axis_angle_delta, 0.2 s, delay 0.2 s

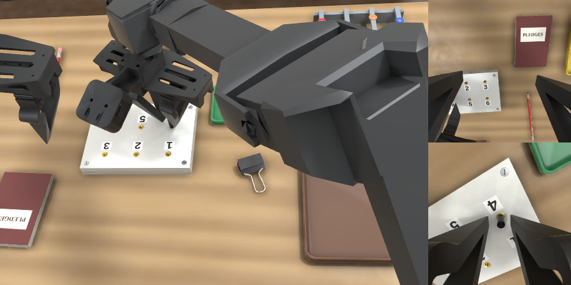R 410 -123 37, -2 -1 -100, -34 -94 1, 20. L 284 -11 170, 0 0 -100, 2 100 0, 66. Camera -2 -323 592, 55 19 -81, 18 -98 -11

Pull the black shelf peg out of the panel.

right position: 0.2 0.2 -0.2; rotation: -0.01 -0.01 -1.00 51.1
left rotation: 0.78 0.63 0.00 0.1
